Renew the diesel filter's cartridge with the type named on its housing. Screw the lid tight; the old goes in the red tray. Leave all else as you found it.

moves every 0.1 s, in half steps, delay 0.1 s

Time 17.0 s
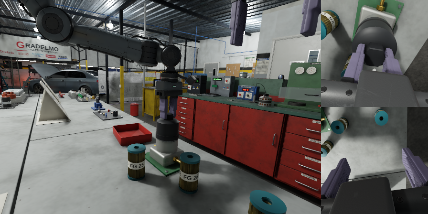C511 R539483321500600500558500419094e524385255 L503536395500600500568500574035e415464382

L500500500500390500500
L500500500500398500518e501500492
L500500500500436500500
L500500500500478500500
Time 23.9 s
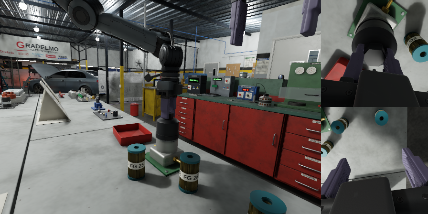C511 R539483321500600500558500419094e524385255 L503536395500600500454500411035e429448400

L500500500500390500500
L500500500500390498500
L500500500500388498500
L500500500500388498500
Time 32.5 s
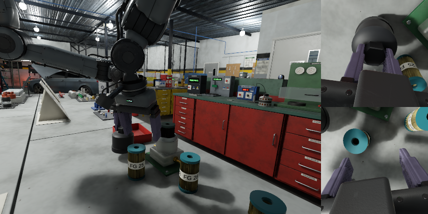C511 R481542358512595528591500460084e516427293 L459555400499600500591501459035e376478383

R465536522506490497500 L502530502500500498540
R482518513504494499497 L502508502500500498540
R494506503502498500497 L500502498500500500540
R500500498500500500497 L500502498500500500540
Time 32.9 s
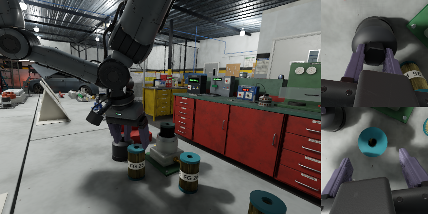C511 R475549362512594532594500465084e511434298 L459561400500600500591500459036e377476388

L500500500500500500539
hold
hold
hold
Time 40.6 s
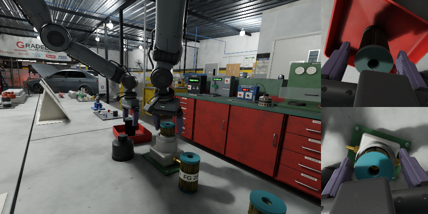C511 R504550397515594530589500455082e498437317 L456562454500600500569500427082e392464414

hold
R500478500 L502478498
R500452498 L501454496
R506430489500502500500 L502432488500498500500
R508422472500506500503e553452463 L502426471500494500500e483520470
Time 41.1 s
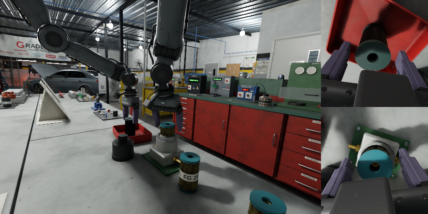C511 R504545397515594530589500455082e502434316 L456557454500600500569500427082e390465413

R515444441498510500500e552460445 L502456439500488500500
R522472411496512503504e547476430 L504490412500482500500
R524490395494514503500e542486418 L503510394498478500500
R524494397496516503506e535488417 L505510394498478500500
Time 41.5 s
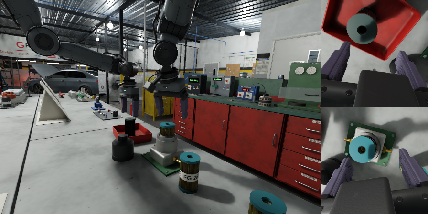C511 R507532385517595528586500450082e513426304 L457547442500600501575500434082e385471402

R525494401496516503500e529486416 L504508398500478500500
R526494399496516503500e523488415 L506510396500478500500
R524494399496516503500e519484416 L506510396498480500500
R522494399496516503504e515482415 L507510402498480500500
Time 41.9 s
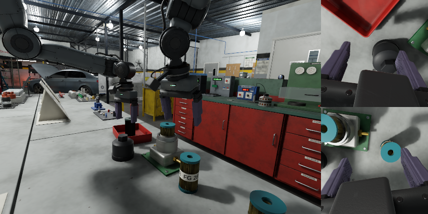C511 R512531362518595524580500439088e519423285 L458549419500600500585500447082e379476389

R524492399496514503500e510480413 L503508420500484500500
R523494403496514503500e505482416 L501506443500488500500
R520496422498512502500e501482433 L502502471
R514496445498508502500
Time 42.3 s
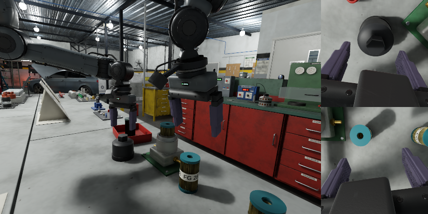C511 R518529340519596519572500431092e522420266 L459550401500600500591500458082e375478382

R508498472
R501500492500502500500
hold
hold
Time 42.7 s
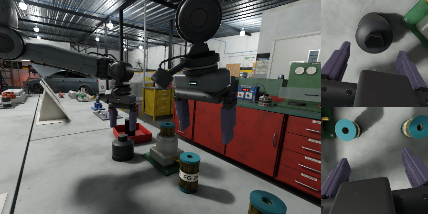C511 R519529332519597518569500428092e521418259 L459550400500600500591500459082e375478382

L500514502500500500488
L500528502500500500478
L498538502
L500542502500500500474
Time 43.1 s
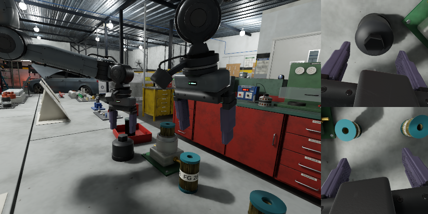C511 R519529333519597518569500428092e521418260 L459553400500600500591500459082e376477384

L500536502
L500524500
L500512500
hold
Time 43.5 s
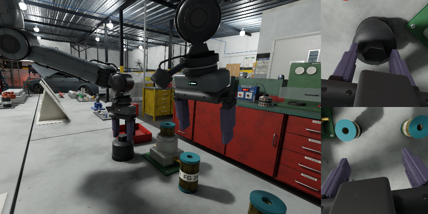C511 R519529333519597518569500428092e521418260 L459561400500600500591500459056e377477387

L500500500
L500500500500500500460
L500500500500500500460
L500500500500500500460
hold
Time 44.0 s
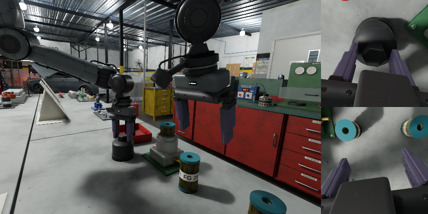C511 R519529333519597518569500428092e521418260 L459561401500600500591500459056e377477388

L500500500500500500460
L500500500500500500461
hold
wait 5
L500478500
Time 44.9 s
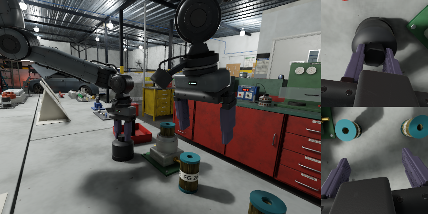C511 R519529333519597518569500428092e521418260 L459561401500600500591500459035e377477388

L502454500
L508430499500490500500
L516414497500478500500
L528410496500460502500
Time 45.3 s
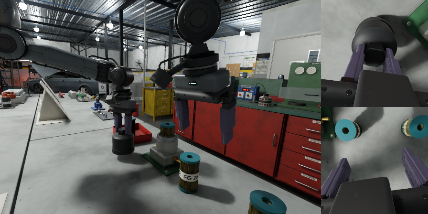C511 R519529333519597518569500428092e521418260 L459552400500600500592500462035e376477383

L538416496500444502500
L546420495500434500500
L548424494500432500500
L552430494502432500500
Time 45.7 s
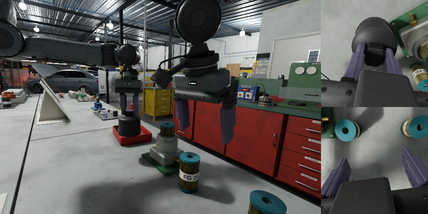C511 R519529333519597518569500428092e521418260 L467534399500600500600500499035e382477374

L560438493502432500500
L571456491500432500500
L585474488500436500500
L593492487500442500500
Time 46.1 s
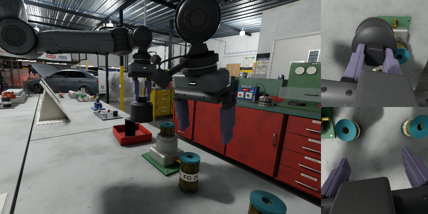C511 R519529333519597518569500428092e521418260 L480521398500600500587500550035e393475376

L593502489500448498500
L577504490500458498500
L554502493502470500500
R500500500 L528502496502486500500
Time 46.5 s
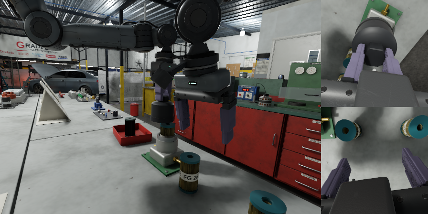C511 R519529333519597518569500428092e521418260 L499520395500600500561501580035e410468379

L510500498500496498500
hold
hold
L500510500500486500500
